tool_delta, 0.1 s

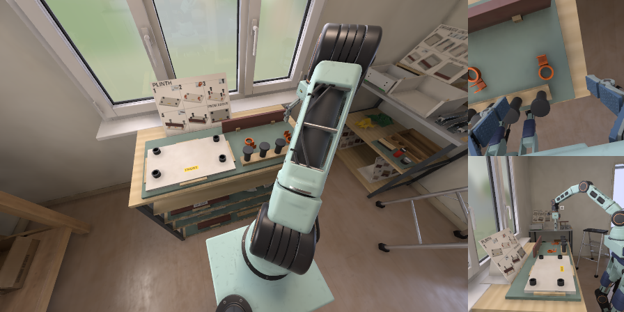R 325 498 627, 0 100 -1, 96 1 28, 138. Base. Head -17 52. Camera 676, 0 79 62, 100 0 0

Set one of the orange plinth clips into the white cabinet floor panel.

R500500502500500500500 B500500500
